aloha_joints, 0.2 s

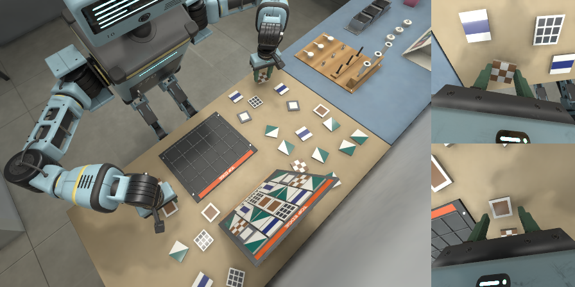R joints 132 49 -96 93 -85 90 -130, 564 -292 42, 1 0 -100, -11 -99 0, 62. L joints 126 76 -86 130 94 -94 30, 398 341 41, 1 0 -100, -40 -92 -1, 47. Torso joints 303. Base. Camera 800 -210 774, -36 24 -90, 65 75 -7
[2.194, 1.331, -1.495, 2.260, 1.635, -1.642, 0.525, 0.43, 2.296, 0.854, -1.667, 1.621, -1.483, 1.568, -2.269, 0.56, 0.303, 0.000, 0.000, 0.000]

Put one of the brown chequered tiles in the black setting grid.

[2.263, 1.204, -1.518, 2.230, 1.677, -1.659, 0.676, 0.39, 2.299, 0.855, -1.666, 1.621, -1.482, 1.571, -2.269, 0.56, 0.301, 0.000, 0.000, 0.000]
